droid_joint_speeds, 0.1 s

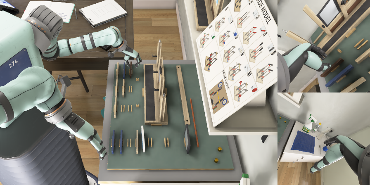R joints 120 55 -88 117 -124 91 -117, 430 -54 454, 0 0 -100, 100 0 0, 81, tips 13 -10 103, 18 89 104, 3 90 105. L joints -29 14 49 110 64 -74 5, 153 582 71, 1 0 -100, -86 -52 0, 22, tips 12 -22 104, 18 -56 105, 3 -57 105. Torso joints 340. Base. Camera 746 -316 1106, -34 56 -76, 85 53 0

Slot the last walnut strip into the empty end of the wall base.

[0.00, 0.00, 0.00, 0.00, 0.00, 0.00, 0.00, 0.00, 0.000, 0.000, 0.000, 0.000, 0.000, 0.000, 0.000, 0.000, 0.000, -0.02, 0.01, 0.03, -0.13, 0.06, 0.10, -0.16, 0.73, 0.000, 0.000, 0.000, 0.000, 0.000, 0.000, 0.000, 0.000, 0.000, 0.000, 0.000, 0.000, 0.00]
